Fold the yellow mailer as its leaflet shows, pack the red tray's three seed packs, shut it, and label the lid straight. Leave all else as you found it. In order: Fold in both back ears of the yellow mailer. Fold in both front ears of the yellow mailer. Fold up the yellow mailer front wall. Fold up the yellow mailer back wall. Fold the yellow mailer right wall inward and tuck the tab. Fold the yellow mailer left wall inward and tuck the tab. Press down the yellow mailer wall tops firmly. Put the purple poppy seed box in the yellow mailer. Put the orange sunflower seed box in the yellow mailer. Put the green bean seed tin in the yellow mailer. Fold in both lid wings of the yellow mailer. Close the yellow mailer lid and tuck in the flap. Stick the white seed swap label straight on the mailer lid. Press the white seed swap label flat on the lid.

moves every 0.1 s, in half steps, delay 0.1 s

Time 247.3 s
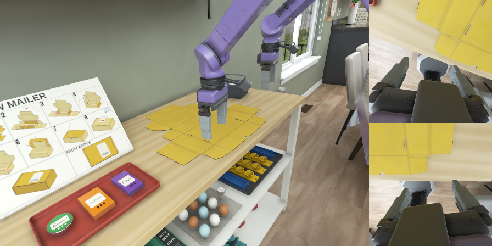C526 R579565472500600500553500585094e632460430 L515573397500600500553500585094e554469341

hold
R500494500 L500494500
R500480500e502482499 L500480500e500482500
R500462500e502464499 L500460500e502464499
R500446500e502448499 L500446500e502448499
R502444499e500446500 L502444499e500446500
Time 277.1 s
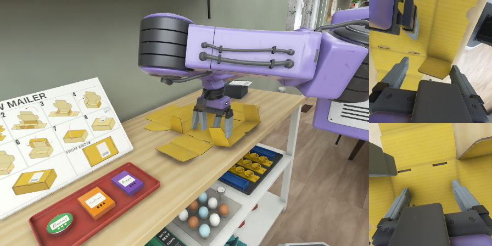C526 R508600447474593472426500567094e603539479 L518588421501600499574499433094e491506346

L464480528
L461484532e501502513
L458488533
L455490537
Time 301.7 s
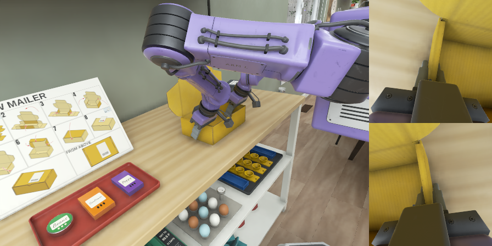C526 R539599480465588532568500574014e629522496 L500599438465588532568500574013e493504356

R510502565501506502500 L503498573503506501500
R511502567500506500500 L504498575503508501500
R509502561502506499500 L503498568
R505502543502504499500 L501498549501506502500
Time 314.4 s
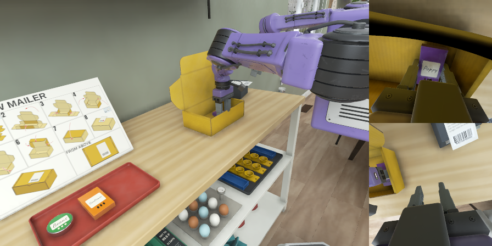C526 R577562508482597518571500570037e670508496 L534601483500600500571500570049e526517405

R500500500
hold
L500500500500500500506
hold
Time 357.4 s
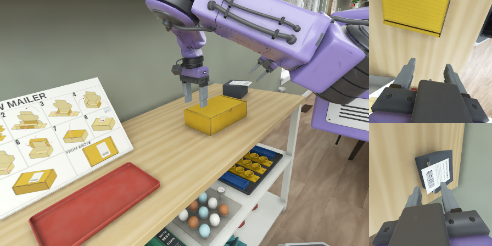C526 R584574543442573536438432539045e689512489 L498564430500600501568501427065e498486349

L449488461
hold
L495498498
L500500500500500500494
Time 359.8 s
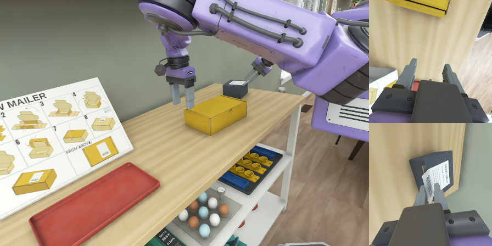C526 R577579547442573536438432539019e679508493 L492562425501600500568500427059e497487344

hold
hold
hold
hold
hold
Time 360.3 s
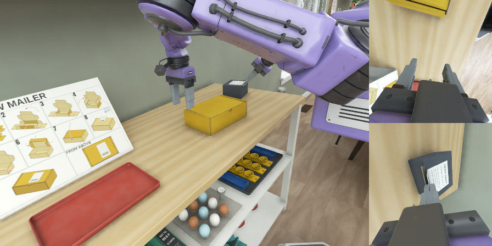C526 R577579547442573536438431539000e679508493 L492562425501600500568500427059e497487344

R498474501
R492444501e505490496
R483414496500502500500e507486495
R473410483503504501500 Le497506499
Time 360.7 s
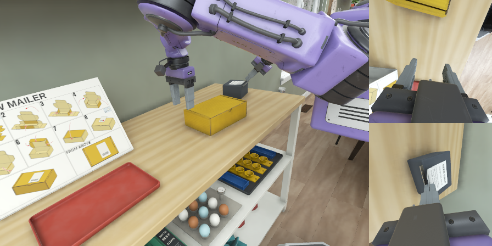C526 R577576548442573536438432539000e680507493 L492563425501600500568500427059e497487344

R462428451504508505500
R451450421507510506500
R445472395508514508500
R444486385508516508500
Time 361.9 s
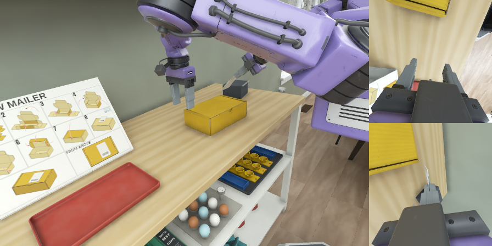C526 R552561502444561556456421542000e656494495 L492562425501600500568500427059e497488344

R433500400502508506500e366484472
R427504410502506504500e370488464
R422506418e380494458
R425508426e392502455
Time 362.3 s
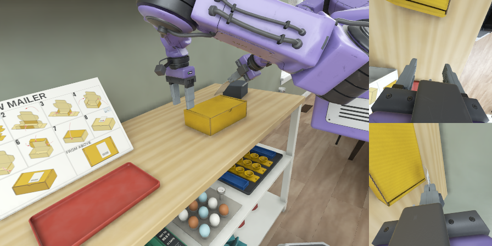C526 R541561484446558561461418543000e633490492 L492562425501600500568500427059e497488344

R445504447e429504467
hold
R492500492
hold
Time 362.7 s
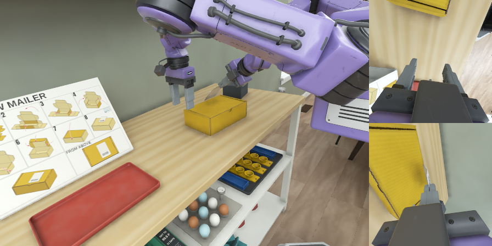C526 R530562474446558562462418543000e619490486 L491563425501600500568500427059e497488344

hold
hold
R502514499
R504526498500502500500
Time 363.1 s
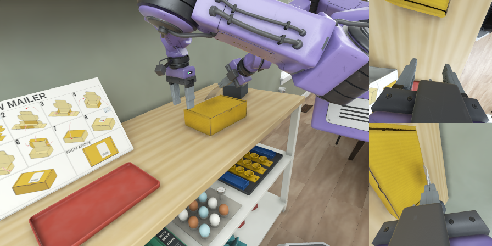C526 R531562474446558561462418543000e619490486 L492562425501600500568500427059e497488344

R510538493
R512538488
R514538483
R514536481
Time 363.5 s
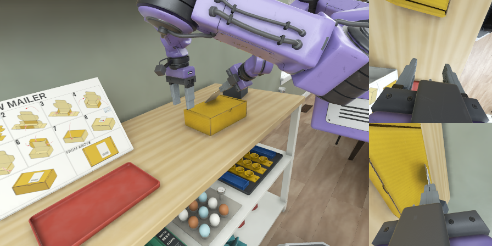C526 R532567473446558562462418543000e617492485 L492562425501600500568500427059e497488344

R513538486e485522500
R512538486e486524502
R511542489
R508540492
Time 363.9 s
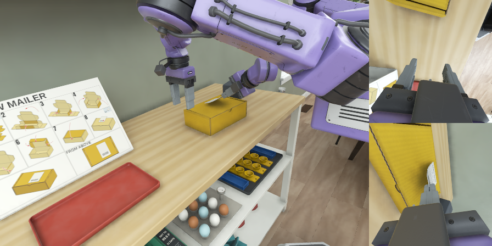C526 R534573471447558562462418543000e614495485 L492562425501600500568500427059e497488344

R505528496
hold
hold
hold
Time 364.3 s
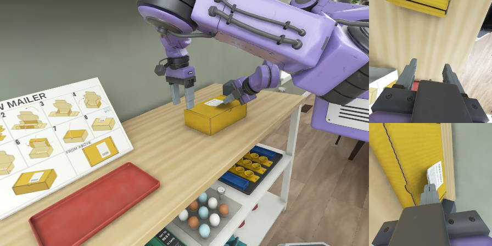C526 R535578469446558562462418543000e612498485 L492562425501600500568500427059e497488344

R502500499500500500517
hold
R500500500
hold
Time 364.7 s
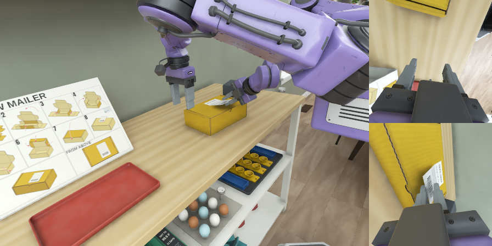C526 R535578469446558562462418543018e612498485 L492562425501600500568500427059e497488344

R502500499
R508496492
R515492485
R520488476
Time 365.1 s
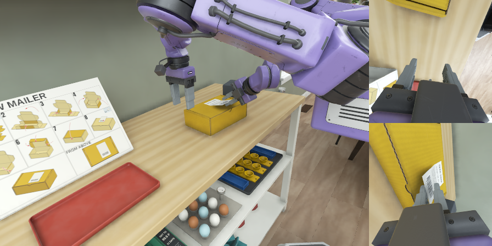C526 R535578469446558562462418543018e612497485 L492562425501600500568500427059e497488344

R521488474
R521488474e499494498
R522488475
R522488475
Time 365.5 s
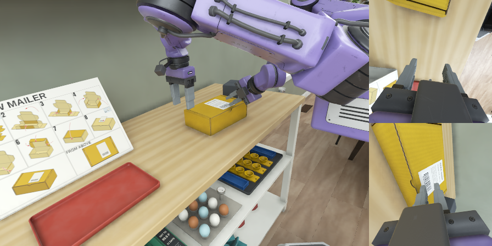C526 R538576465446557562462418543018e611496484 L492562425501600500568500427059e497488344

R523490477
R516492482
hold
hold
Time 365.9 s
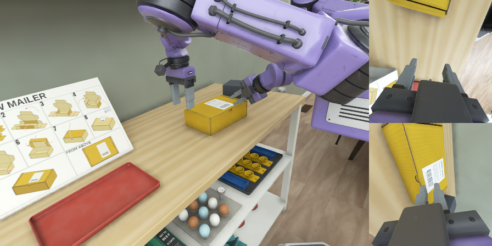C526 R542575461446558562462418543018e611494483 L492562425501600500568500427059e497488344

hold
hold
R486506517
R471514534503500501492
R458520549e503524512
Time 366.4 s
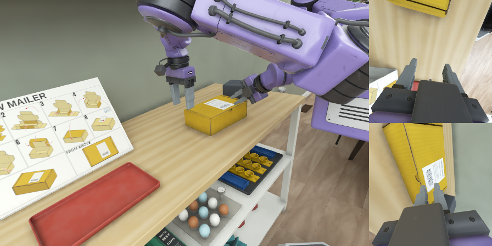C526 R542574461446558562462418543018e611494483 L492562425501600500568500427059e497488344

R457524551503500503483
R463532542
R476542530
R488536514
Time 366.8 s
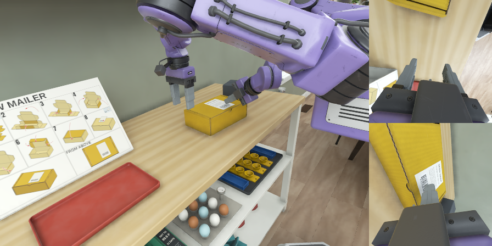C526 R534579470446556563463417542000e610500484 L492562425501600500568500427059e497488344

R495518504
R500492500
R499478503
R478476525e517490510
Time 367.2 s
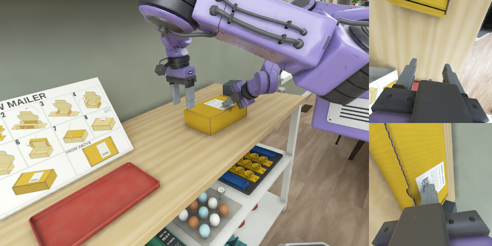C526 R533582471446555563464417541000e610501484 L492562425501600500568500427059e497488344

R459484546e513502510
R458508549
R472528531
R488528512
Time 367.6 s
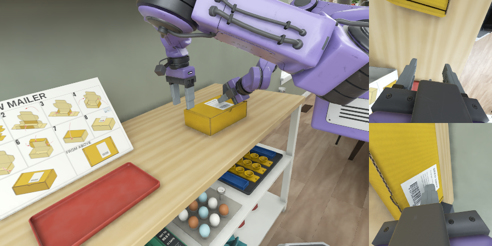C526 R529579477446556563463417542000e611500485 L492562425501600500568500427059e497488344

R496514502
R503494497
R500480500
R483478520
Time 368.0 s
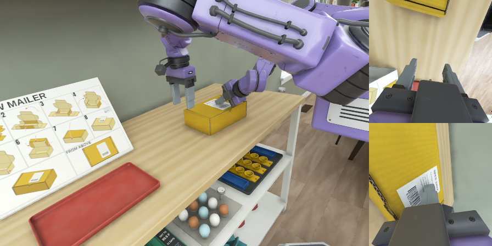C526 R527581478446555563463417541000e611501485 L492562425501600500568500427059e497488344

R463486542e507502506
R463508542
R475528528
R489528511
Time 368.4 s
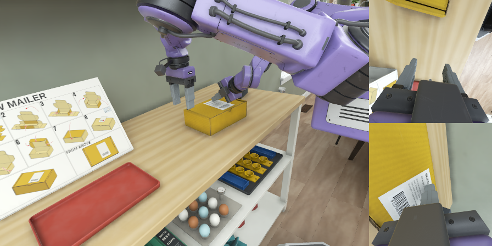C526 R523579483446556563463417542000e611501486 L492562425501600500568500427059e497488344

R497514503
R502496499
R506476498
R517438493497500497500
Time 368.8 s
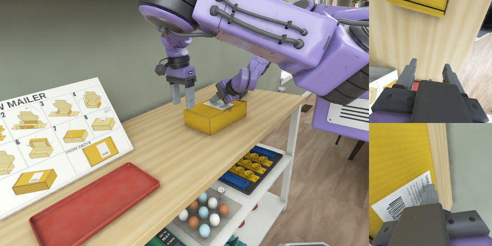C526 R521581485445555563464416541000e610503485 L492562425501600500568500427059e497488344

R533404490497500497510e550438511
R563400499491500493506e584434523
R593418519486500487509e612444533
R612442539480500483500e638456537
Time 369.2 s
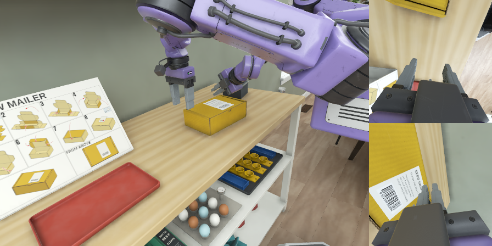C526 R526569483446557562462418543010e617495487 L492562425501600500568500427059e497488344

R623458550476500480524e649472534
R627466552475500478500e657488527
R621468549478500479517e650500516
R588478532485500485500e607506506
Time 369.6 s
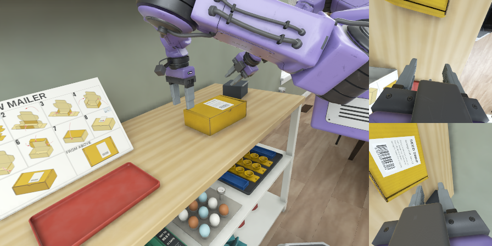C526 R545560491453570554454428552033e642489493 L492562425501600500568500427059e497488344

hold
R515498504496502495500
R501502502
hold
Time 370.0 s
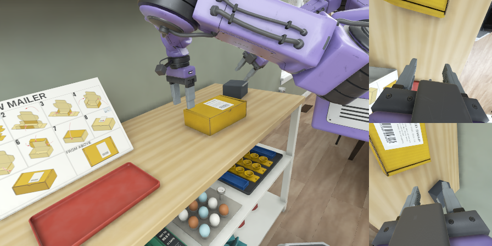C526 R556557494457576548449435557050e655489493 L492562425501600500568500427059e497488343

hold
hold
hold
hold
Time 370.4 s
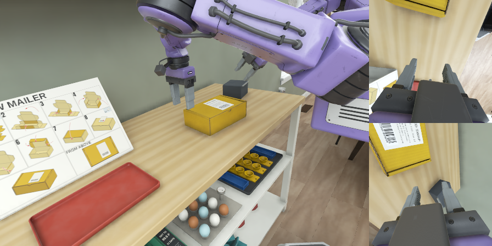C526 R556558495458577548450436558050e655489493 L492562425501600500568500427059e497488344

hold
hold
hold
hold
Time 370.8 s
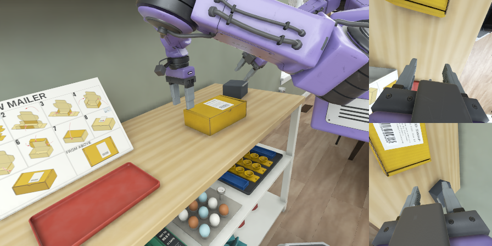C526 R556558495458577548449436558050e655489493 L492562425501600500568500427059e497488344

hold
hold
hold
hold
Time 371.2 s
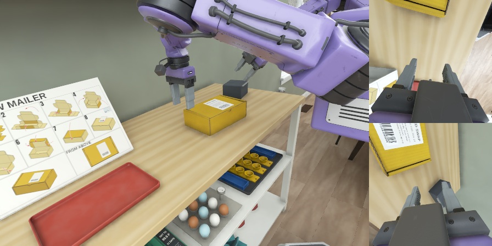C526 R556558495458577548450436558050e655489493 L492562425501600500568500427059e497488344

hold
hold
hold
hold
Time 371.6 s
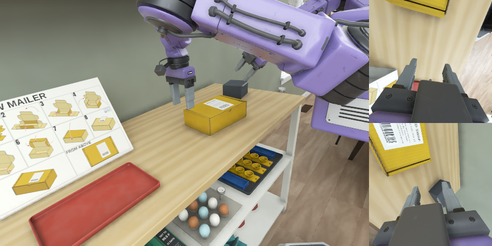C526 R556558495458577548450436558050e655489493 L492562425501600500568500427059e497488344

done
